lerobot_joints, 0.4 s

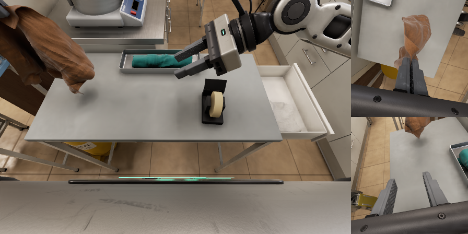R joints 70 51 -73 120 108 -45 -34, 372 -11 1006, 0 85 -53, 100 0 0, 45. L joints 91 67 -61 99 99 -111 -52, 419 338 1101, 9 -13 -99, -100 -5 -9, 2. Torso joints 396. Base. Head 0 62. Camera 104 0 1250, 47 0 -88, 0 -100 0
{"right_j1.pos": 69.6, "right_j2.pos": 51.2, "right_j3.pos": -73.0, "right_j4.pos": 120.4, "right_j5.pos": 108.0, "right_j6.pos": -45.0, "right_j7.pos": -33.7, "right_grip.pos": 41, "left_j1.pos": 91.2, "left_j2.pos": 66.7, "left_j3.pos": -60.9, "left_j4.pos": 99.4, "left_j5.pos": 99.2, "left_j6.pos": -111.3, "left_j7.pos": -51.9, "left_grip.pos": 2, "t1.pos": 396.4, "forward.pos": 0.0, "left.pos": 0.0, "turn_left.pos": 0.0, "pan.pos": 0.1, "tilt.pos": 62.0}

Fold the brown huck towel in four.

{"right_j1.pos": 69.8, "right_j2.pos": 51.2, "right_j3.pos": -72.9, "right_j4.pos": 120.4, "right_j5.pos": 108.1, "right_j6.pos": -45.1, "right_j7.pos": -33.6, "right_grip.pos": 41, "left_j1.pos": 104.4, "left_j2.pos": 64.9, "left_j3.pos": -67.9, "left_j4.pos": 99.3, "left_j5.pos": 107.4, "left_j6.pos": -112.1, "left_j7.pos": -36.1, "left_grip.pos": 1, "t1.pos": 395.3, "forward.pos": 0.0, "left.pos": 0.0, "turn_left.pos": 0.0, "pan.pos": 0.3, "tilt.pos": 61.9}
